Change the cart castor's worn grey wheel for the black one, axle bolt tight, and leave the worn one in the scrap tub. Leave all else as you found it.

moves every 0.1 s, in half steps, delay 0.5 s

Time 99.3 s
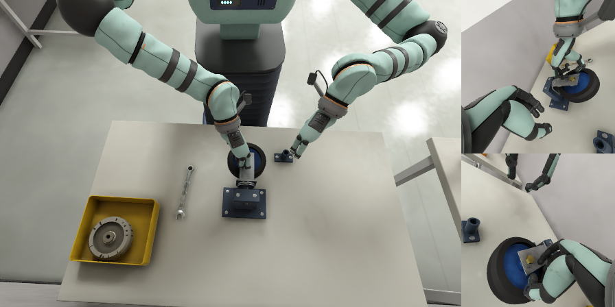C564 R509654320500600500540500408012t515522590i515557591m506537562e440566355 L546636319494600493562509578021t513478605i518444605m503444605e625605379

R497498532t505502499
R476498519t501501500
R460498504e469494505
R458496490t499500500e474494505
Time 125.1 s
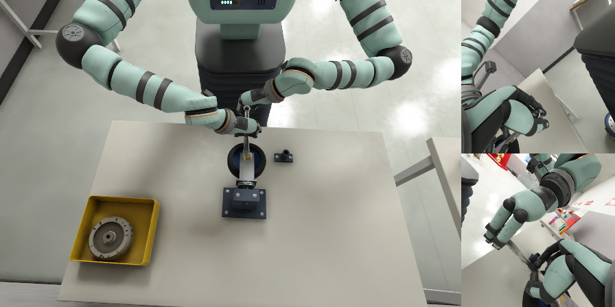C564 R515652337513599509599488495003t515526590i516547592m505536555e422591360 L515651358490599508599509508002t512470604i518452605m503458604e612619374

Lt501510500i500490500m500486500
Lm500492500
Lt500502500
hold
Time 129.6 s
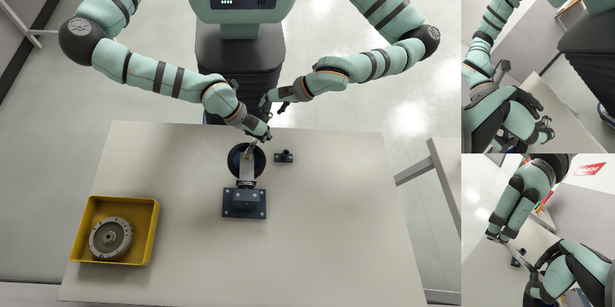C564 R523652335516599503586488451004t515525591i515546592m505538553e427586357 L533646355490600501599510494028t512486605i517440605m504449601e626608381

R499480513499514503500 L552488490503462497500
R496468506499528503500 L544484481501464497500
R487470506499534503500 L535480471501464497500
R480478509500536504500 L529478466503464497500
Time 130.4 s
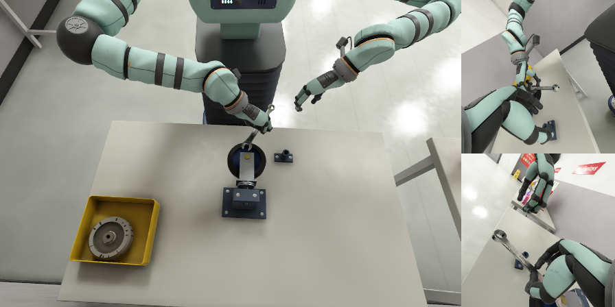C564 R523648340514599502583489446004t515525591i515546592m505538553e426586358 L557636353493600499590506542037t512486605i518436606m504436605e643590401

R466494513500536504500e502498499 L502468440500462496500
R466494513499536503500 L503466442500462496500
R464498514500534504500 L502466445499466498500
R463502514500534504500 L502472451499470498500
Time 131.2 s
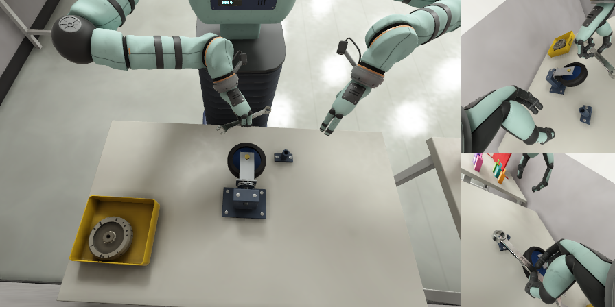C564 R511644343509600495546492412004t515525591i515546592m505538553e423587359 L563625331498600500556501583037t512486605i518436606m504436605e638586390

R476570511502524504500e513546501
R485588505501512502500e511558506
R493590503500504500500e509562511
R497580503500502500500e509556511
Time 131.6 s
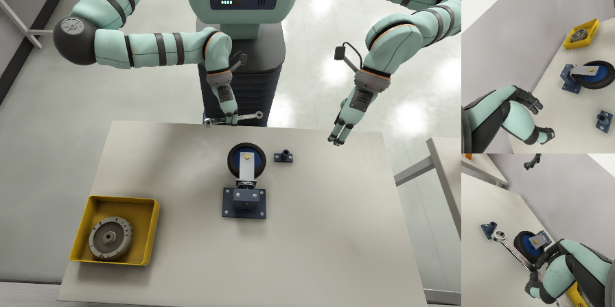C564 R502646346504600493518492402004t515525591i515546592m505538553e424587359 L564621322499600501540500592037t512486605i518436606m504436605e634585385

R499562503e509542509 L499496503
R500544504e505528507
R499528503
R499516503
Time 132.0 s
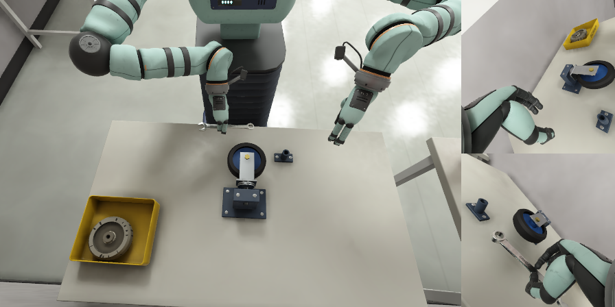C564 R497662348500600493500493400004t514525591i515546592m505538553e427597359 L564621322499600500540500592037t512486605i518436606m504436605e634585385

R499506503
R498500501
hold
hold
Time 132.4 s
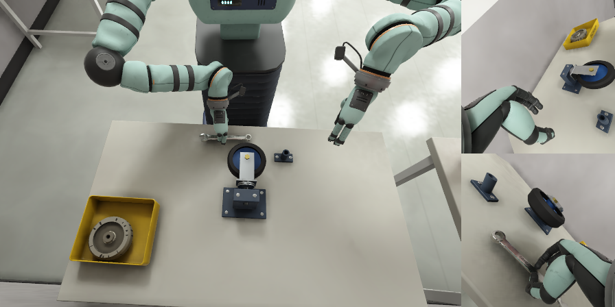C564 R496677348500600493499493400004t514525591i515546592m505538553e428607361 L564621322499600500540500591037t512486605i518436606m504436605e634585385

R498500501t500502499i501497498
Rt501500500i500499500
Rt500499500i500501500
R499496503t500498500i500502500
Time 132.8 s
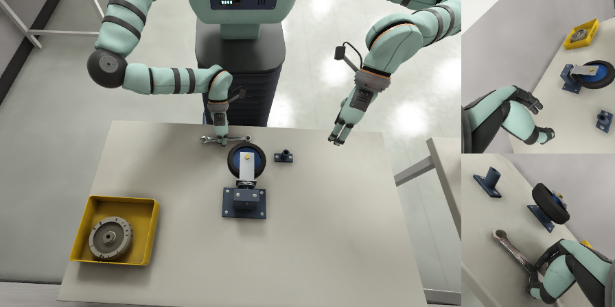C564 R496679348500600493499493400004t514525591i515546592m505538553e429609361 L564621322499600500540500591037t512486605i518436606m504436605e634585385

R499486503t500497500i500503500
R500470500t499496500i499503500
R499454503t499493501i498511500m500499504
R497440503t499496500m500498506e493462490 L499496503
R487422501t500499499m500499507e485444491
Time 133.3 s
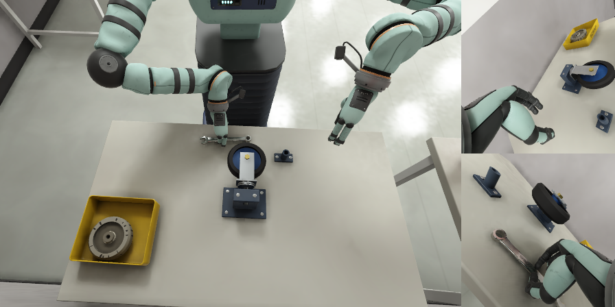C564 R496679348500600493499493400005t514525591i516546592m505538553e428609361 L564621322499600500540500591037t512486605i518436606m504436605e634585385

R477410503m500500505e472436497
R462410504t500502499m500500504e459432507
R452418506e448432516
R454430505
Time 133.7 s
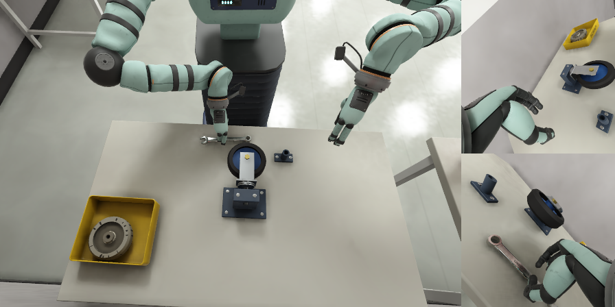C564 R496674348500600493499493400012t514520591i515551592m505538553e427606361 L564621322499600500540500591037t512486605i518436606m504436605e634585385

R462446504
R479470503
hold
hold
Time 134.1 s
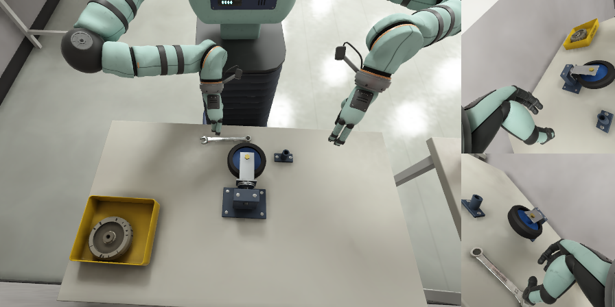C564 R492656348500600493499493400016t514519590i514559592m505537561e421593360 L564621322499600500540500591037t512486605i518436606m504436605e634585385

hold
hold
hold
hold
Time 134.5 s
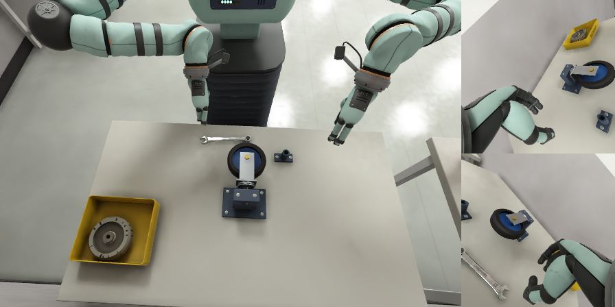C564 R484644349500600493499493400015t514520590i514559592m505536562e412583365 L564620322499600500540500591037t512486605i518436606m504436605e634585386

hold
hold
hold
hold
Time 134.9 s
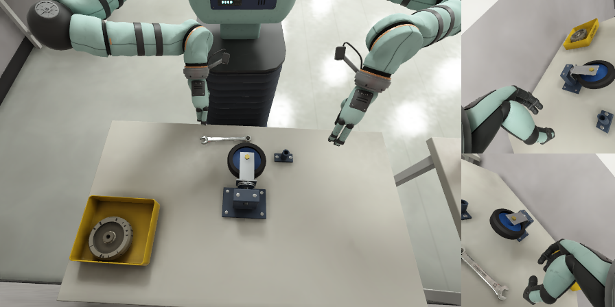C564 R484644349500600493499493400015t514520590i514559592m505536562e413583365 L564621322499600500540500591037t512486605i518436606m504436605e634585385

hold
hold
hold
hold
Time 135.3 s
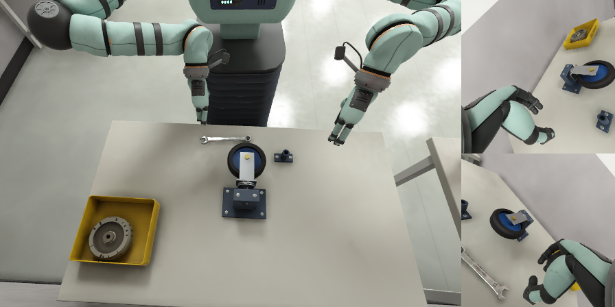C564 R484644349500600493499493400015t514520590i514559592m505536562e413583365 L564621322499600500540500591037t512486605i518436606m504436605e634585386

hold
hold
hold
hold
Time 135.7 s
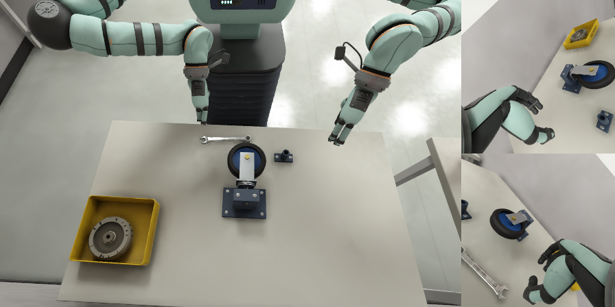C564 R484644349500600493499493400015t514520590i514559592m505536562e413583365 L564621322499600500540500591037t512486605i518436606m504436605e634585385

done
